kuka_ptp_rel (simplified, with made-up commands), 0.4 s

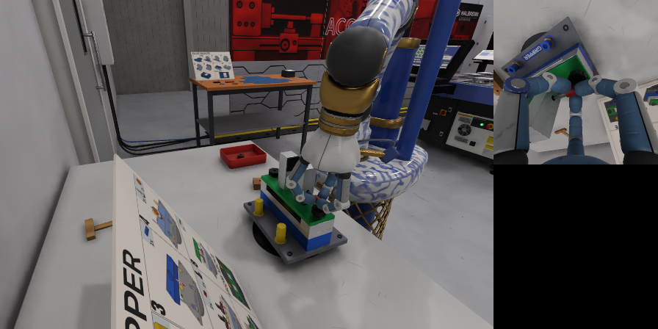R joints -39 36 -22 77 9 73 6, 539 203 124, -2 -10 -100, 98 20 -4, 8, tips 0 -15 132, 6 4 131, -11 6 132. Torso joints 487. Base. Camera 899 411 394, -60 -67 -44, -75 66 2

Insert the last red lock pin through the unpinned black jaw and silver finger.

PTP_REL {A1 0.21, A2 -0.81, A3 -0.13, A4 1.32, A5 -0.21, A6 -0.55, A7 -0.49}
GRIP(0.0)
